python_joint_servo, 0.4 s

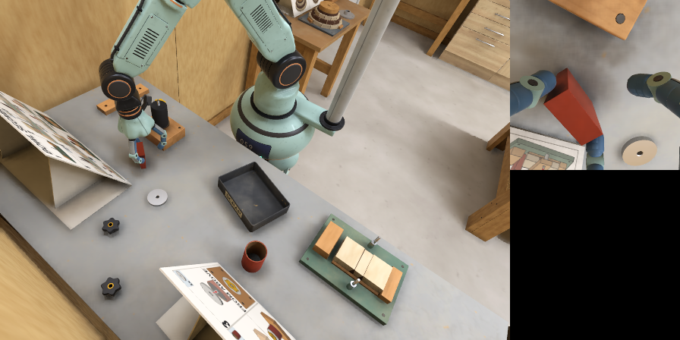R joints 30 27 111 8 44 -118, 359 -214 909, -10 9 -99, 15 99 7, 68, tips 0 -46 146, 34 20 145, -35 20 146. Torso joints 280. Base. Camera 757 289 1609, -59 -22 -77, -51 85 16
arm.servo_j([0.531, 0.471, 1.932, 0.131, 0.761, -2.053])
arm.gripper.move(0.068)
arm.move_thumb(0.000, -0.046, 0.146)
arm.move_index(0.034, 0.020, 0.145)
arm.move_middle(-0.035, 0.020, 0.146)
torso.move(0.280)
base.move(0.000, 0.000, 0.000)

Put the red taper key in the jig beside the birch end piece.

arm.servo_j([0.532, 0.477, 1.934, 0.132, 0.753, -2.055])
arm.gripper.move(0.080)
arm.move_thumb(0.000, -0.047, 0.147)
arm.move_index(0.041, 0.024, 0.146)
arm.move_middle(-0.043, 0.025, 0.147)
